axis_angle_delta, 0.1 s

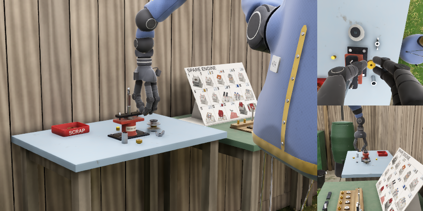R 334 -805 914, -1 3 -100, -44 90 3, 13, tips 0 -19 176, 15 16 177, -15 18 178. Base. Camera 773 1176 1322, -24 -95 -19, -97 24 1

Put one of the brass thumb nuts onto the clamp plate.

position: 1.5 -3.6 3.0; rotation: -0.60 0.66 -0.45 0.1; gripper: 0.0; thumb: 0.0 0.8 -0.3; index: 0.0 -0.5 -0.2; middle: 0.0 -0.8 -0.3
